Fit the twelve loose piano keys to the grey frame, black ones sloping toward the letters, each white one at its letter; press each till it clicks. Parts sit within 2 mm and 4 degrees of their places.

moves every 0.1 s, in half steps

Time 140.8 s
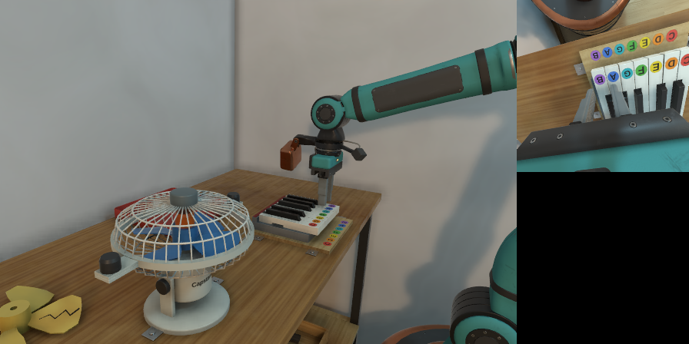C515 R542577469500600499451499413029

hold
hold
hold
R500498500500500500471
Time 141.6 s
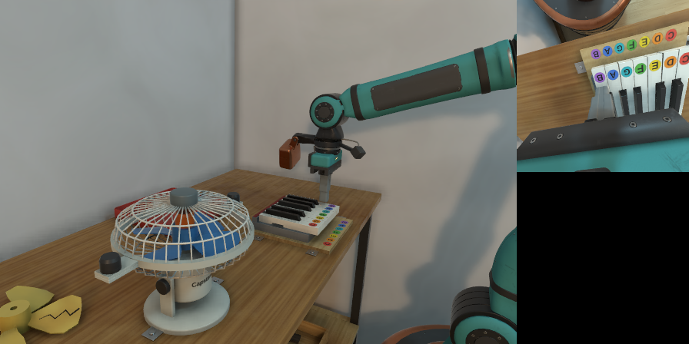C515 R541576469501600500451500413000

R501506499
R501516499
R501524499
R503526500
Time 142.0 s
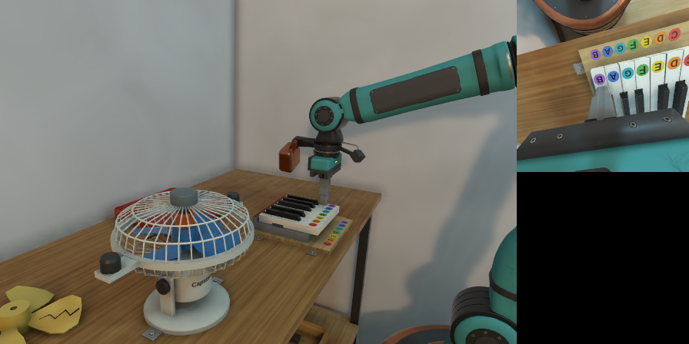C515 R541579469501600500451500413000

R503526500
R503530497
R503534497
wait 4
R503530497
R503518497
R503500497
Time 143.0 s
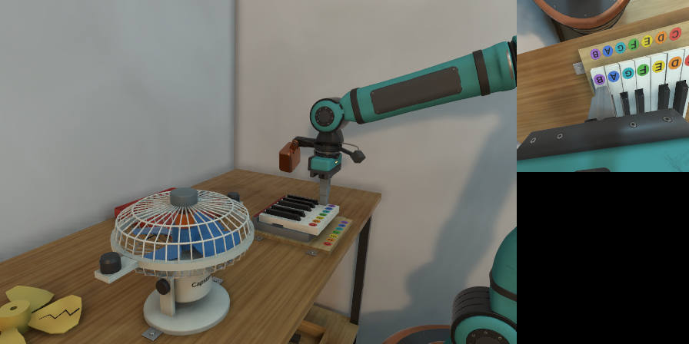C515 R541579469500600500451500413000

R503464494
R505424490
R507384475
R509368454
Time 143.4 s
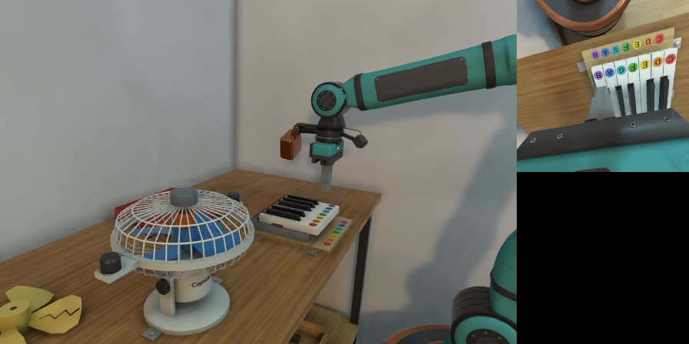C515 R542567467500600500451500413000

R513374428
R515390413500498500540
R515418410499498501540
R514448421499500501540
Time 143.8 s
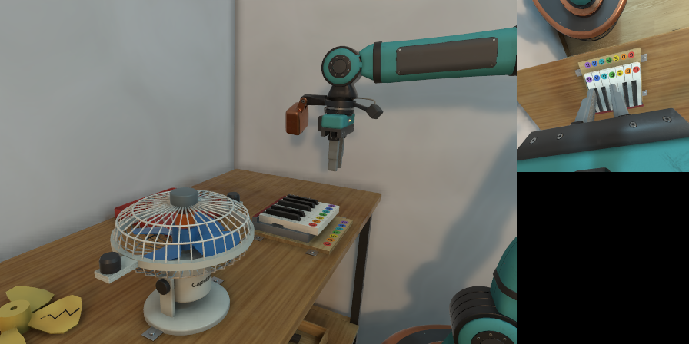C515 R544550453500600501452500412036

R509478445499500501540
R507498466499500499540
R503506483499500499540
R502506493500500500526
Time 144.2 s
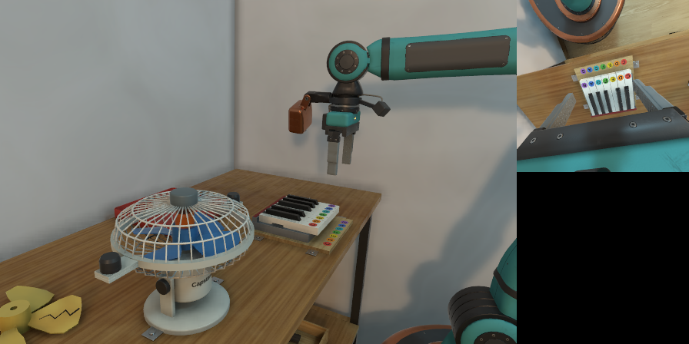C515 R545549447500600500452500412110

hold
hold
hold
hold
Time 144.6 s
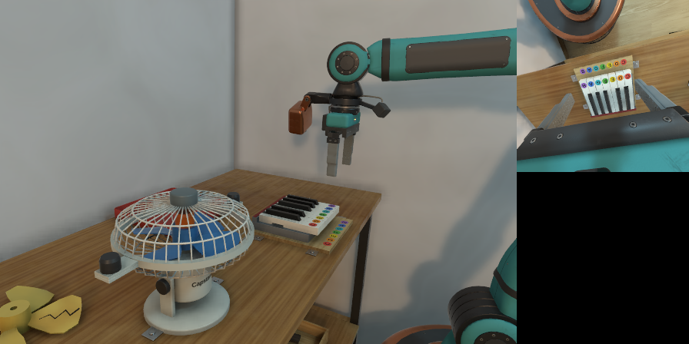C515 R545549447500600500452500412110

hold
hold
hold
hold
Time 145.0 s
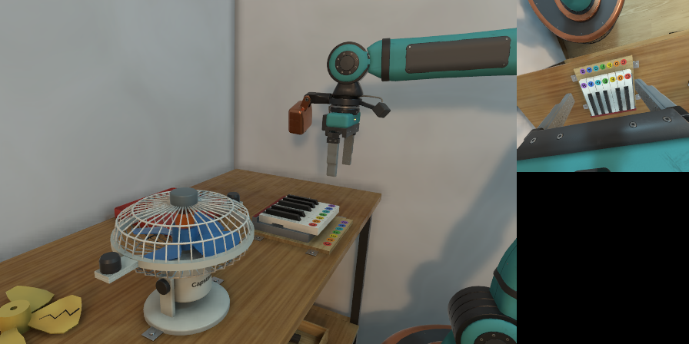C515 R545549447500600500452500412110

done
